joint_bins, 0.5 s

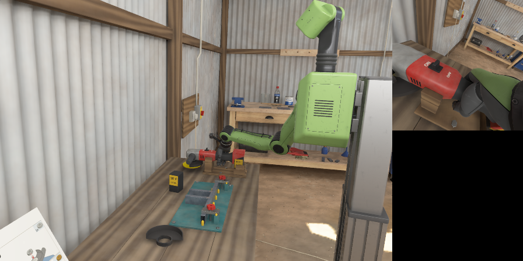R joints 21 31 73 -78 79, 548 -481 857, 19 11 -98, 14 -99 -8, 3, tips 15 37 122, 21 60 123, 5 50 123, -12 58 120. Torso joints 766. Base. Camera 69 1144 1405, 35 -91 -21, -93 -36 2

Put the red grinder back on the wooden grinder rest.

136 126 120 129 122 0 128 128 128 128 128 128 128 128 128 128 128 128 128 128 128 128
